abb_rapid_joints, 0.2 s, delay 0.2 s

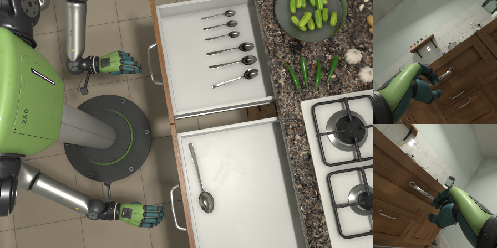R joints -30 -9 24 106 -60 26 61, 394 -312 16, 77 -4 -64, 63 -4 77, 19, tips 15 30 124, 21 64 125, 4 64 125, -12 65 122, -28 67 109. L joints 13 51 -103 114 -81 -98 120, 287 205 33, 79 4 -61, -61 -5 -79, 20, tips 15 -29 124, 24 -64 125, 6 -65 126, -10 -40 66, -22 -39 60. Camera 492 -144 1196, -1 13 -99, 100 4 0
T_ROB_R: MoveAbsJ [-29.6,-9.3,23.6,106.1,-59.9,25.6,60.8], vmax, fine, tool0;
T_ROB_R: g_MoveTo 19.5;
T_ROB_R: Set_thumb [14.8,29.7,124.1];
T_ROB_R: Set_index [21.1,64.4,125.3];
T_ROB_R: Set_middle [4.0,63.9,124.9];
T_ROB_R: Set_ring [-12.5,65.2,121.8];
T_ROB_R: Set_little [-27.8,66.8,109.5];
T_ROB_L: MoveAbsJ [13.0,51.3,-102.7,114.1,-81.2,-98.4,119.8], vmax, fine, tool0;
T_ROB_L: g_MoveTo 20.0;
T_ROB_L: Set_thumb [15.0,-29.4,124.3];
T_ROB_L: Set_index [23.9,-64.3,125.2];
T_ROB_L: Set_middle [6.0,-64.6,125.7];
T_ROB_L: Set_ring [-10.1,-40.1,65.8];
T_ROB_L: Set_little [-21.8,-39.2,59.9];

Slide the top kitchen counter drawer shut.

T_ROB_R: g_MoveTo 19.8;
T_ROB_R: Set_thumb [14.9,29.4,124.2];
T_ROB_R: Set_index [21.0,64.2,125.3];
T_ROB_R: Set_middle [4.1,64.0,124.9];
T_ROB_R: Set_ring [-12.5,65.1,121.8];
T_ROB_L: MoveAbsJ [12.7,52.0,-102.6,112.8,-79.9,-97.3,121.9], vmax, fine, tool0;
T_ROB_L: g_MoveTo 20.5;
T_ROB_L: Set_thumb [14.8,-29.3,124.3];
T_ROB_L: Set_index [23.8,-64.8,125.3];
T_ROB_L: Set_middle [6.0,-64.9,126.3];
T_ROB_L: Set_ring [-10.1,-40.2,65.4];
T_ROB_L: Set_little [-21.5,-39.2,60.0];
